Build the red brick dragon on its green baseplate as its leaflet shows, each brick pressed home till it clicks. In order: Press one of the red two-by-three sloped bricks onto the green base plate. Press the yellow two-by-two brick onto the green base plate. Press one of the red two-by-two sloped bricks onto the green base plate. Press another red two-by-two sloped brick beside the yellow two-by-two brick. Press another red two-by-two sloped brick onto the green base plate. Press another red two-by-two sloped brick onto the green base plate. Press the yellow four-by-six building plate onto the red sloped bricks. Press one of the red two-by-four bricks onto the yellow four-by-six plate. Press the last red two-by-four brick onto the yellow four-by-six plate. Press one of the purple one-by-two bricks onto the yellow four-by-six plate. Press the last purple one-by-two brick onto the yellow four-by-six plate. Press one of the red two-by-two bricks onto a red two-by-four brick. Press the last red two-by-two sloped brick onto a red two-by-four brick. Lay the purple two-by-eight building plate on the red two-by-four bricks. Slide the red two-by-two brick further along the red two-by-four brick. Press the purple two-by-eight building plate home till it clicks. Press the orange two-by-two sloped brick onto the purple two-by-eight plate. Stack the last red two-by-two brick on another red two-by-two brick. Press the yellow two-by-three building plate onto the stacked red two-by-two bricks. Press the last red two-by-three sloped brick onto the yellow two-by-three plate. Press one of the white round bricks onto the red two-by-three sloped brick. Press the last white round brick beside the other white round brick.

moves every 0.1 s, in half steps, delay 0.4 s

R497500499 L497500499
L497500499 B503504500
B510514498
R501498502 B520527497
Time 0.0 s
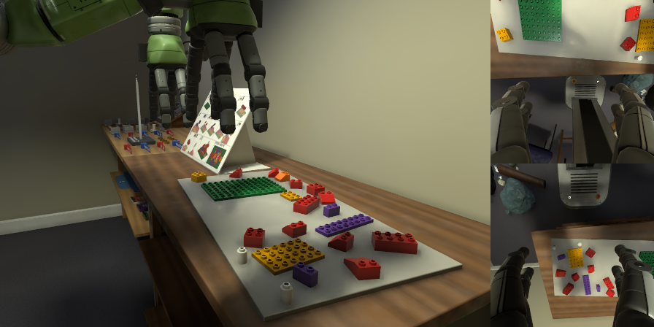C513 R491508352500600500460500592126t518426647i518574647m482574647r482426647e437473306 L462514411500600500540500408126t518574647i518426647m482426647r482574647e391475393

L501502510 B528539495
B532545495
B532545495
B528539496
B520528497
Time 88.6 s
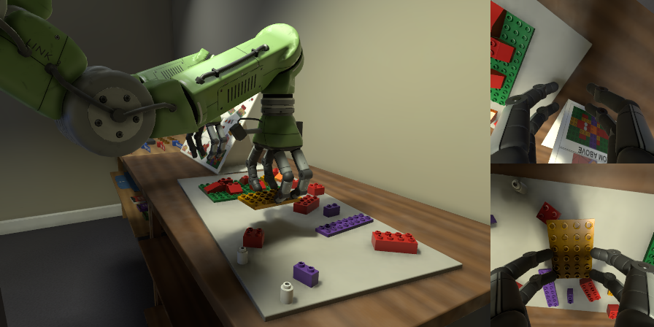C513 R513548399500600499452501588052t518466636i518534637m482534637r482468635e457506350 L470548489500600500419500559042t518529647i518471647m482471647r482529647e415500438

R472504620502506499500
R473508611
R477514597504504499500
R483520572
R490526544504502501500
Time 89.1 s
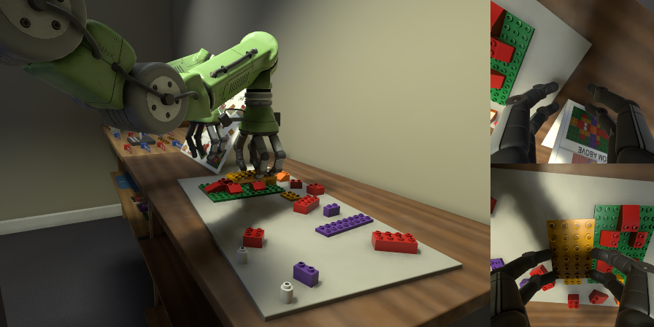C513 R505547431500600499456501590052t518465636i518534636m482534636r482468634e463503370 L470548489500600500419500559042t518529647i518471647m482471647r482529647e415500438

R496524520
R499518504
R499508498
hold
hold
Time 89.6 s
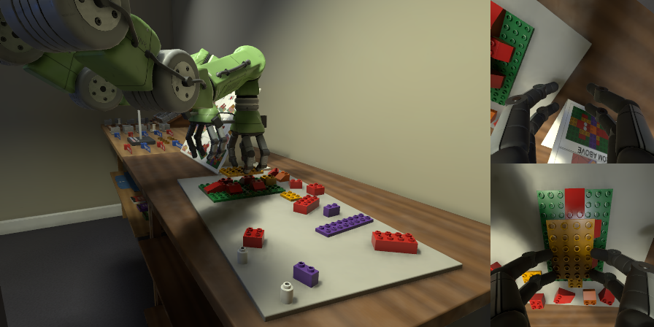C513 R500551453500600499459501591052t518465636i518534636m482534636r482468634e465497385 L470548489500600500419500559042t518529647i518471647m482471647r482529647e414500438

hold
hold
hold
hold
hold
hold
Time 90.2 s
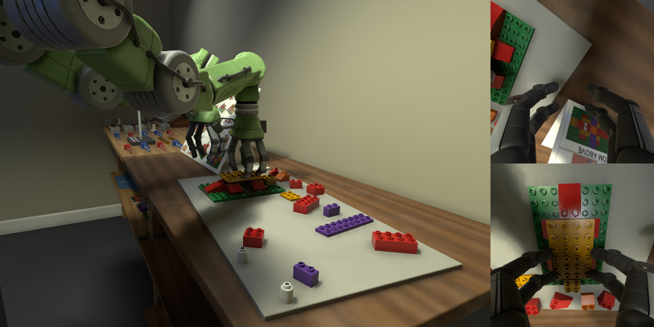C513 R500554454500600500459500591052t518465636i518534636m482534636r482468634e465498385 L470548489500600500419500559042t518529647i518471647m482471647r482529647e415500438

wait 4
R499500496
R499502496
R499504496500502500500
R501504497
R501504497
R501504497
R499504498
R499510496
R498520494 L501498497
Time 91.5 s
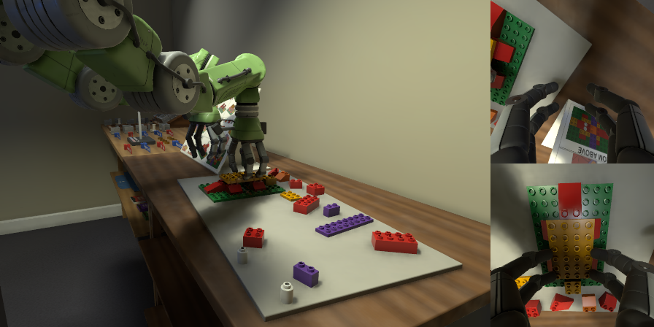C513 R500555454500600500460500591052t518465636i518534636m482534636r482468634e465498385 L470548489500600500419500559042t518529647i518471647m482471647r482529647e415500438

R497532491
R494540489
R493546487
R493546487498500501500
R493542487
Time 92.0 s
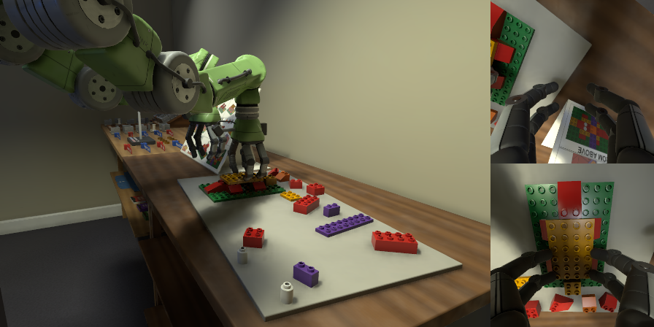C513 R500555454500600501460500591053t518465635i518533635m482533636r482467633e465498385 L470548489500600500419500559042t518529647i518471647m482471647r482529647e415500438

R494532489
R497520492
R498510494
R498502494
R499500496
